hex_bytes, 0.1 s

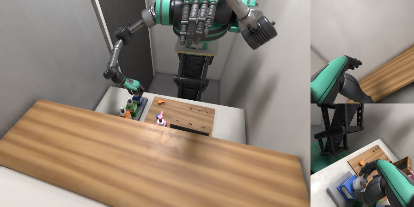R -181 731 668, 0 100 0, 100 0 6, 39, tips 16 20 124, 24 74 125, 6 74 125, -10 40 66, -22 39 59. L 70 230 394, -14 87 -48, 24 50 83, 96, tips 15 12 123, 21 -106 124, 4 -106 125, -13 -107 122, -28 -104 102. Base. Camera 855, -6 78 62, 100 8 0

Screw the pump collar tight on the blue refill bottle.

800800800800800800A937F481A8008007E58008007E2800800800800800800800800800800800800800000800800800800800800800800800800800800800800800800800800
